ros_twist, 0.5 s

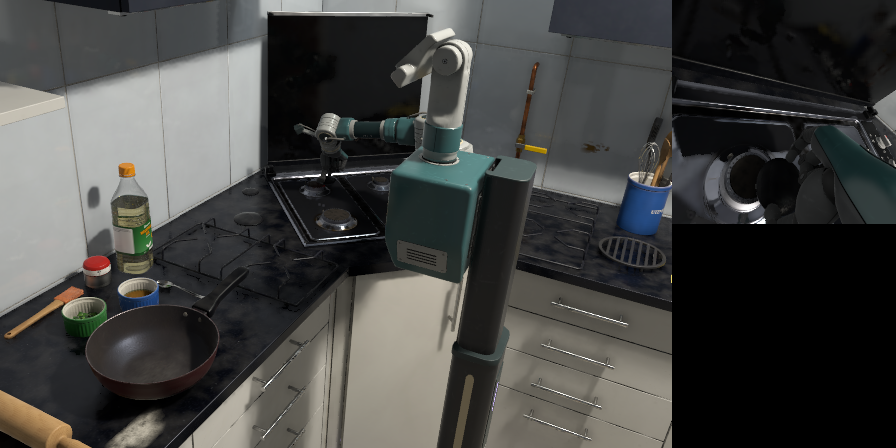R 558 -568 948, 6 9 -99, 13 -99 -8, 36, tips 16 12 116, 16 80 115, 6 45 62, -10 44 56, -22 41 51. Base. Camera -251 1185 1751, 36 -82 -45, -90 -42 6

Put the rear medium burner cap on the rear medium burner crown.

twist: {linear: {x: 0.063, y: 0.012, z: -0.022}, angular: {x: 0.00, y: 0.00, z: 0.00}}
gripper: {position: 0.020}
thumb: {thumb_x: 0.000, thumb_y: 0.000, thumb_z: 0.000}
index: {index_x: 0.000, index_y: 0.000, index_z: 0.000}
middle: {middle_x: 0.000, middle_y: 0.000, middle_z: 0.000}
ring: {ring_x: 0.000, ring_y: 0.000, ring_z: 0.000}
little: {little_x: 0.000, little_y: 0.000, little_z: 0.000}
cmd_vel: {linear: {x: 0.000, y: 0.000}, angular: {z: 0.000}}
